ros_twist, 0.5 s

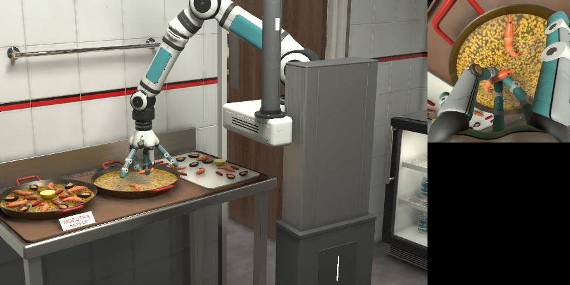R 466 362 82, 0 2 -100, 99 14 0, 14, tips 0 -16 146, 106 -34 135, 8 12 147, -9 12 147, -109 -35 132. Base. Camera -1373 1090 705, 85 -46 -26, -48 -88 0

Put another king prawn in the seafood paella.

twist: {linear: {x: 0.061, y: 0.201, z: -0.014}, angular: {x: 0.01, y: 0.01, z: 0.05}}
gripper: {position: 0.010}
thumb: {thumb_x: 0.000, thumb_y: 0.000, thumb_z: 0.000}
index: {index_x: 0.000, index_y: 0.000, index_z: 0.000}
middle: {middle_x: 0.000, middle_y: 0.000, middle_z: 0.000}
ring: {ring_x: 0.000, ring_y: 0.000, ring_z: 0.000}
little: {little_x: 0.000, little_y: 0.000, little_z: 0.000}
cmd_vel: {linear: {x: 0.000, y: 0.000}, angular: {z: 0.000}}
